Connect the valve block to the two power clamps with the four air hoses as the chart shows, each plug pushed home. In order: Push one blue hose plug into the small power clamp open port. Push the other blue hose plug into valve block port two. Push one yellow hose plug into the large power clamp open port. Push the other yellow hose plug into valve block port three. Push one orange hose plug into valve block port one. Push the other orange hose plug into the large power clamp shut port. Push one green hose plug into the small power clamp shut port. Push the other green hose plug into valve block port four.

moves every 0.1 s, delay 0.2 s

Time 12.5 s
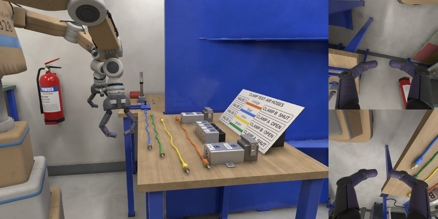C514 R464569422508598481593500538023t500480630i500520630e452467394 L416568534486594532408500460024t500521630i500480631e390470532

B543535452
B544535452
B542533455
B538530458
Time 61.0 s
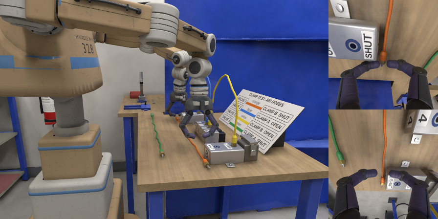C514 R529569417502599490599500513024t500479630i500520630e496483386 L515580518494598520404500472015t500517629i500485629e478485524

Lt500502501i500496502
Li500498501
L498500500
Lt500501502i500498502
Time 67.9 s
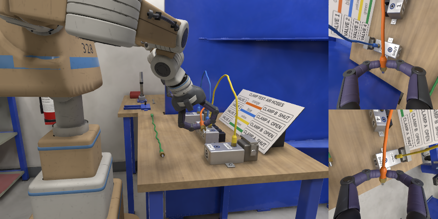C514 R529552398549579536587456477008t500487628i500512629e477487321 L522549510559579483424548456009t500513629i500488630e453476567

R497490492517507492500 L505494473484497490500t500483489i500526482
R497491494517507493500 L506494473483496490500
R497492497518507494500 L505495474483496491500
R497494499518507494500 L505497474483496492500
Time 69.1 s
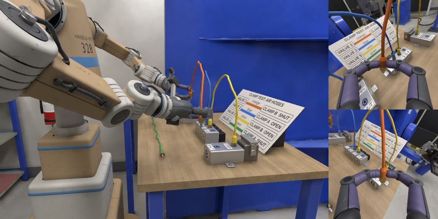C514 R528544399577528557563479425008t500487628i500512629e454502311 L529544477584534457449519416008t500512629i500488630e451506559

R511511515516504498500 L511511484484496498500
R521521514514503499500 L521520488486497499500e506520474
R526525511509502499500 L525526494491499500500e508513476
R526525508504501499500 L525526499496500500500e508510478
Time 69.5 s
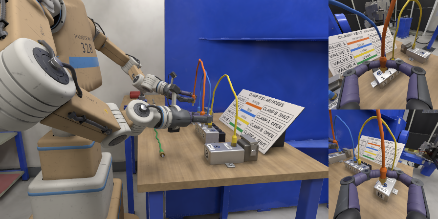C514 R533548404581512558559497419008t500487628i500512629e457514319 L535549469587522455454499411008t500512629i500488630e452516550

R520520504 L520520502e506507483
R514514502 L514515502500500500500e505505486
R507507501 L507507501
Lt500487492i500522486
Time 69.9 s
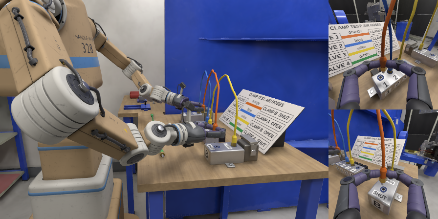C514 R542558407581509558558499419008t500487628i500512629e460520328 L544558469587520454454495411008t500512629i500488630e454519543

Lt500490495i500517490
R499498501 Lt500493497i500513494
L499499501i500513493
hold
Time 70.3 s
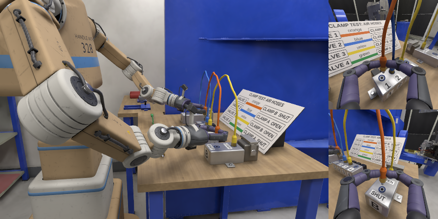C514 R543558407581509558558499419008t500487628i500512629e460520329 L545559469587520454454495411009t500513630i500488630e454519542

R500498501
R500498502
hold
hold
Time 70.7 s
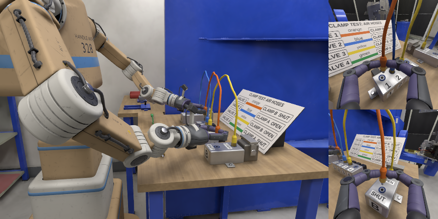C514 R543558407581509558558499419008t500487628i500512629e461521329 L545559469587520454454496411009t500513630i500488630e454519542

hold
R499502501 L499502502500500499500
R499506501501500500500 L499506503501500498500
R498508501 L499508502
R498508500 L499509501
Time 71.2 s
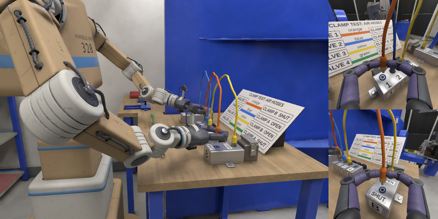C514 R543560408581509558558500419008t500487628i500512629e461521330 L545560470587519454454497411009t500513630i500488630e454520541

R498507500 L499508501
R499507500 L499506501
R499506501 L499505501
R499505501 L499506500
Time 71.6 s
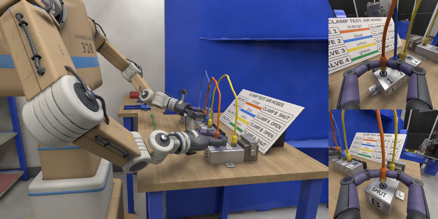C514 R543564407581509558558500419008t500487628i500512629e460524332 L545564470587519454454497411009t500513630i500488630e453522539

R499507501 L499507500
R499509500 L499509500t500490494i500516491
R498511500t500516489i500477485 L498511501t500488492i500518489
R498511500 L498511501t500486491i500521487
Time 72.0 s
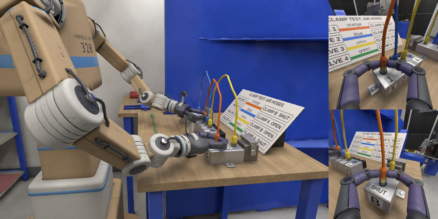C514 R543565407581508558558500419008t500487628i500512629e460525333 L545566470587518454454497411009t500513630i500488630e453523537

R497513500499500502500 L498513501t500485490i500523485
R497515500t500515490i500476484 L497515501t500484489i500525482
R497515500 L497515501t500483489i500526481
R497514500 L497514501
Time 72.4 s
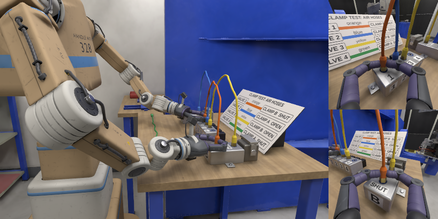C514 R543567407581508558558500418008t500487628i500512629e459526335 L545568470587518454454497411008t500512629i500488630e452524536

hold
R497513500
R498509501 L498509501
R498504501 L498505500
R498500501e503497497 L499501500e502497503
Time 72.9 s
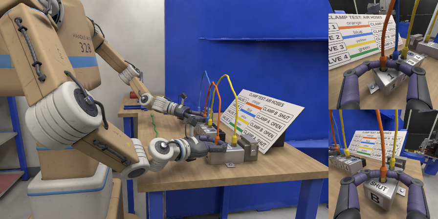C514 R543567407581508558558500418008t500487628i500512629e459526335 L545568470587517454454497411008t500512629i500488630e452525536

R499497501 L499497500e503496503
R499496501 L499496500e502497501
hold
hold
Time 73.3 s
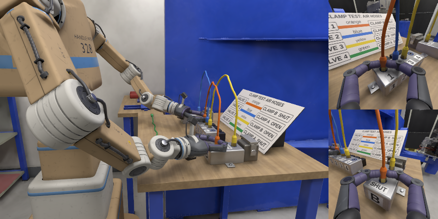C514 R543567407581510558558500419008t500487628i500512629e460524333 L545568470587520455454497411008t500512629i500488630e453523537

hold
Rt500508496i500486493 L499497500t500491495i500515492
R498498501t500500499i500499500 L498498501t500501500i500501500
R493497497t500498500i500501500 L493496504t500502500i500499500
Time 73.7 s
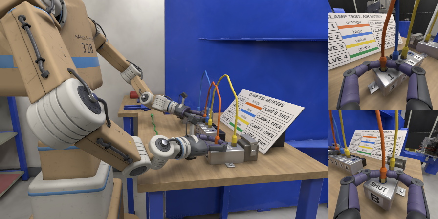C514 R543567407581510558558500419008t500487628i500512629e460524333 L545568470587519455454497411008t500512629i500488630e453523537

R487495493t500496500i500503500 L486494507t500504500i500497500
R479494488t500494500i500505499 L478492512t500507500i500493499
R475495484t500495501i500506501 L474492514t500506500
R476494484 L475492514t500503500i500495500
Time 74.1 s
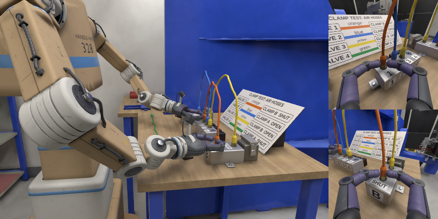C514 R538565404581510558558500418016t500483629i500515629e457523329 L540566473587519455454497411016t500517630i500485630e450522542

R480495486 L478493512
R488497493 L487496507
R495498498 L495498502e501498502
hold
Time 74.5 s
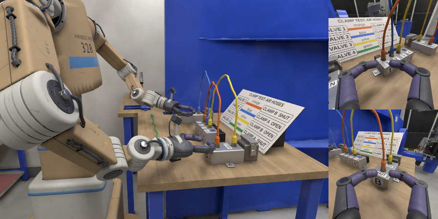C514 R531564399581510558558500418023t500480630i500519630e453520323 L531563477587519455454497411024t500520630i500480630e445521550

hold
B499500500
B493505500
B481515500
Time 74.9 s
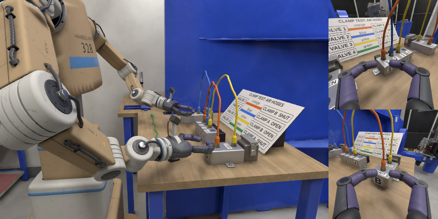C514 R531564398581510558558500419023t500480630i500519630e452520323 L531563477587519454454497411024t500520630i500480630e446521550

B469525500
B462531500
B458533499
B460531499
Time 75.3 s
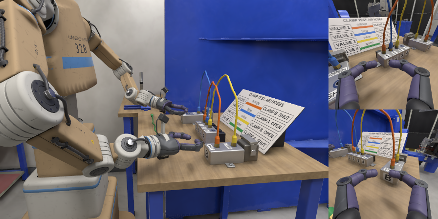C514 R518564406581510558558500419023t500480630i500519630e440520330 L519563485587519454454497411024t500520630i500480630e433521558

B468525500
B479517500
hold
hold
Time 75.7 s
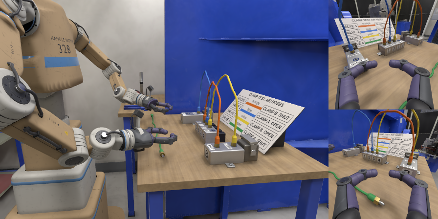C514 R503563415581510558558500418023t500480630i500519630e426521339 L504563494587519454454497411024t500520630i500480630e419521566

hold
hold
hold
hold
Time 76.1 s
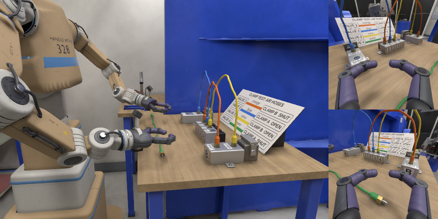C514 R503564415581510558558500418023t500480630i500519630e425520340 L504563493587519454454497411024t500520630i500480630e419521566

hold
R500498500497499501500 L498498494502503501500
R501497500493497503500 L496498488504506502500
R502496501490495505500 L495498481506510503500
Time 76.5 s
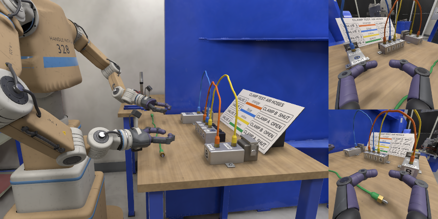C514 R503564415581511558558499419023t500480630i500519630e425520339 L504563493586520453453498412024t500520630i500480630e419520566

R502495501487494506500 L494498477508512504500
R503495500485494507500 L492498476509514506500
R503494500484493507500 L491498476510515507500
R503494501484492507500 L490500479511515506500e521477498
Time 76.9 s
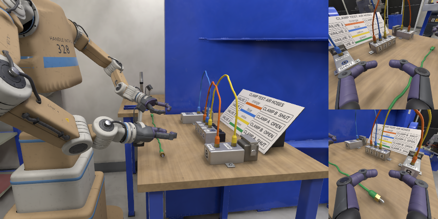C514 R505563415575528560564490424023t500480630i500519630e429511334 L502563483576530443439503421024t500520630i500480630e424515567

R503494501483492508500 L489501482512515506500
R503495501484492508500 L488502487513514507500
R503495501483492508500 L487503490513514507500
R503495502483493508500 L487504495514513507500
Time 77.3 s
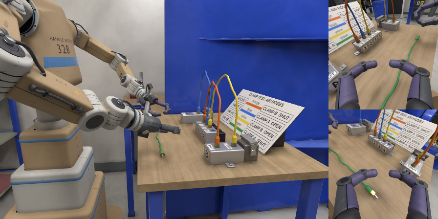C514 R506562415565548559573480435023t500480630i500519630e434502331 L497565475560547435424509436024t500520630i500480630e432506566

R502495502483493508500 L487505500514512507500
R502496502483492508500 L487506504515512508500
R502496502483493508500 L488507507515511508500
R502496502483493509500e531482521 L489508512516510507500e516476488
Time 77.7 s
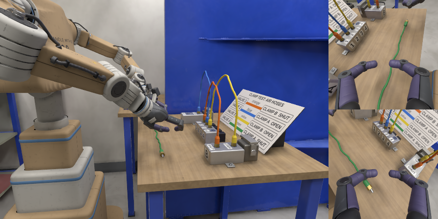C514 R507561415553567551582474449023t500480630i500519630e442495334 L491568474543565437413512453024t500520630i500480630e438498564

R501497502483493509500 L489508515516510507500
R500498502483493508500 L490507520516509507500
R500498503483493508500 L491507523517508507500
R499499503483493508500 L492507527518507507500e509487487
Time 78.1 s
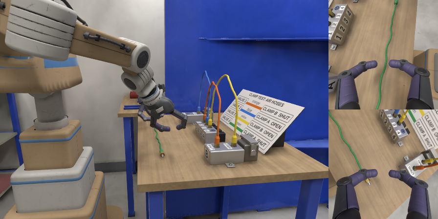C514 R508561416541583538589473464023t500480630i500519630e453489342 L487572481528581448406512468024t500520630i500480630e443489560

R498500503482493508500 L493506529518506507500e509489485
R496501502483493508500 L494504531518505507500
R495502502483493508500 L494503534519505506500
R493504502483493508500 L495501536519504506500
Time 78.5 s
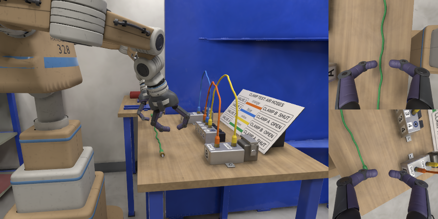C514 R508562416529594520595475479023t500480630i500519630e462483356 L484576493515594469403509479024t500520630i500480630e447483556

R492504503483493508500e516487543 L496500537519503506500
R491505503483493508500e514483547 L496497538519502506500e508484480
R491506502483493508500e511484549 L497495539519502505500e507484479
R490507501483493507500e507488550 L498491540519501505500
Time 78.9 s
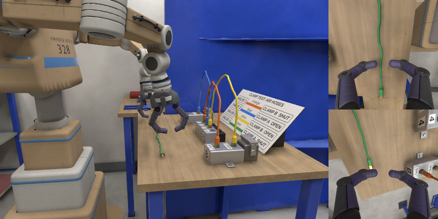C514 R505564416517599499598483495023t500480630i500519630e469478373 L482576510505600494401504486024t500520630i500480630e450477550

R489507501484493507500e504493550 L497489539519500505500
R489507501485493507500e499498546 L497488536518499504500
R490506500487494506500e499502544 L497488532516499503500
R492505500489496504500e496503537 L498489525513499502500
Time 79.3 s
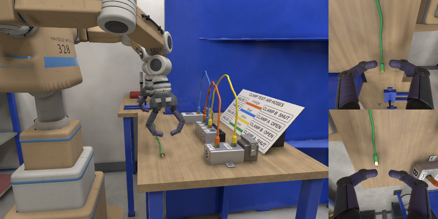C514 R501568415508597478600494508023t500480630i500519630e470474392 L481572527498598520401501487024t500520630i500480630e451472544

R493503500492497503500e496504528 L498492518510499502500
R495501500495498502500 L498495510
L498498503502500501500
hold
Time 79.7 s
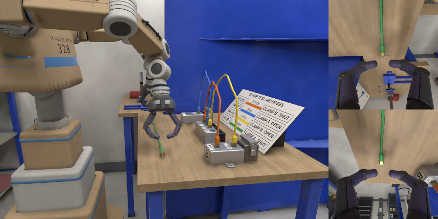C514 R498569415504594466599500513023t500480630i500519630e469475403 L480569535495594533401500485024t500520630i500480630e452471540

hold
hold
hold
R498499499
R497499499
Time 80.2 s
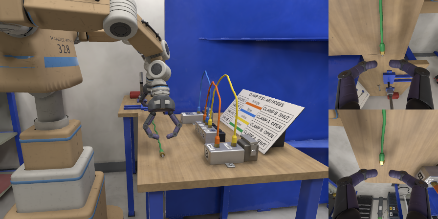C514 R498569415505594466599500513023t500480630i500519630e469475403 L480569535495594534401500485024t500520630i500480630e452471540

hold
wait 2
R498506498t500502500i500498500 L499506500500501499500t500498500i500502500
R497514498t500506498i500492497 L500514500t500493497i500510496
R496520498501499500500t500503499i500497499 L500521500501501500500t500497499i500503499
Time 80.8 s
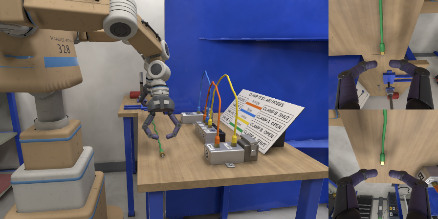C514 R498570415505594466599500513023t500480630i500519630e469476403 L480569535495594534401500486024t500520630i500480630e452472540

R496520499t500507498i500491496 L500521499500502500500t500493497i500511495
R497520498t500500501i500499500 L499520499t500500501i500502501
R498517500t500498502i500503502 L499516500t500496498i500508497
R498513500 L499512500t500504503i500494504
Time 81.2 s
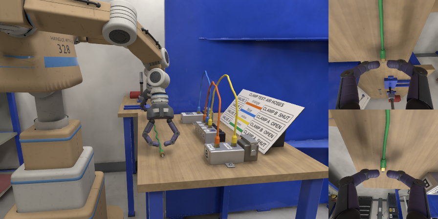C514 R497578414505594467599500514010t500486628i500512628e468482403 L481578535495594534401500488009t500514627i500488627e452479537

R498509500 L499508499
Lt500503503i500493505
Rt500499501i500501501 L499501500i500496502
R499501500
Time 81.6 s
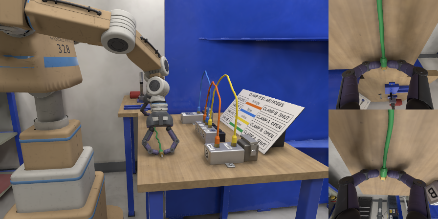C514 R497583414505594466599500514016t500483629i500516630e467485405 L481583535496594534401500488015t500516629i500485630e452482536

hold
Rt500504501i500497501 L499500500t500496501i500503501
R499501500i500496501 Li500504501
Lt500496501
Rt500501500i500496499 Lt500499499i500504498
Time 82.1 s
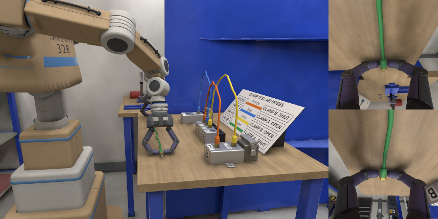C514 R497583414505594467599500514013t500485629i500515630e467485405 L481583535496594534401500488013t500515629i500485630e452482536

Rt500508495i500486492 Lt500492495i500514492
Rt500514491i500478485 Lt500486490i500523484
Rt500515490i500476483 Lt500485490i500524483
Rt500516491i500476484 Lt500484491i500524484
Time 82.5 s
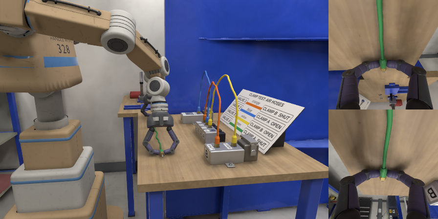C514 R497584414505594467599500514009t500487628i500513629e467485405 L481584535496594534401500488009t500513628i500487629e452482536

Lt500484491
hold
Rt500515491
hold
R499497499502500499500 L499496500498500498500
R500494500506500497500 L500493500495499496500e498497519
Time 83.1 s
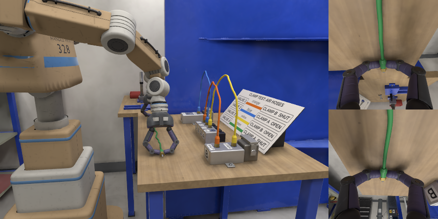C514 R497584414505594467599500514008t500488628i500512629e467485405 L481584535496594534401500488008t500512628i500487629e452482536

R501489500509501495500t500513492i500477485 L501488499493499494500t500486491i500523484e495496529
R503485501511501494500t500510494i500482489 L501485499490499493500t500490494i500519489
R505483501514500493500t500507497i500487494 L504483498488499491500t500493496i500513493
R508482502516501492500 L506482497486498490500
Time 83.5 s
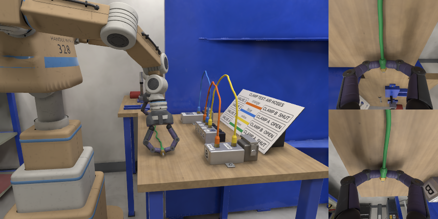C514 R498580415511597477599492513008t500488628i500512629e470481393 L482580535503597525401507486008t500512629i500487629e450479548

R512483503517501492500t500509495i500485491e497496457 L508483496486497490500t500493496i500512493
R515484504517501492500t500507496i500488493 L511483496486496490500i500513493
R517485504517502492500i500487492 L513484495485496490500i500512493
R519486506517502492500i500488493 L514486494485496490500t500493496i500512494
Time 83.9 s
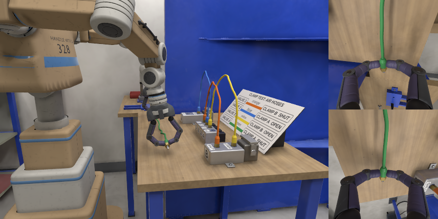C514 R504574417522598500597478508009t500487629i500512630e469477375 L486573533518598506404518480009t500513629i500487630e444475563

R520487507517503493500 L515487493486495489500t500492496i500513493
R523488507518503493500i500487493 L517487492485494489500t500491495i500516491
R523489508517503493500t500509494i500485491 L518488492485494490500t500492496i500513493
R524490508517504493500t500511493i500482489 L519489491486493490500t500490494i500516491
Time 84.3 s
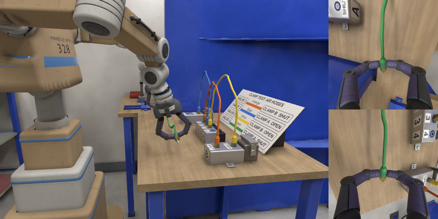C514 R513569421532592523595468497009t500487629i500512630e466479362 L494568530533594488409528468009t500513629i500487630e437476573

R525490509517504494500t500513492i500480487 L519490491486493490500t500491494i500515491
R525491509517504494500t500514491i500478485 L520491490486492490500t500492496i500513493
R523492511517505495500t500516489i500476482e497514498 L520492489486492490500t500490494i500516491
R524493512517506495500e498514501 L521493489485491490500t500489493i500518489
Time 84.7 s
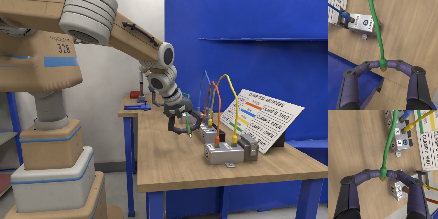C514 R524565425541582541591463484008t500487629i500512630e463484357 L503564526547584475418532453009t500513629i500488630e432480578

R523494512517506496500t500517489i500474482 L521493489486491490500t500487492i500520487e497514500
R522495512517506496500 L520494488486491491500t500485490i500523484
R521494512517507497500 L520494487486491491500t500484489i500525482
R519496513517507498500 L519495487486491491500
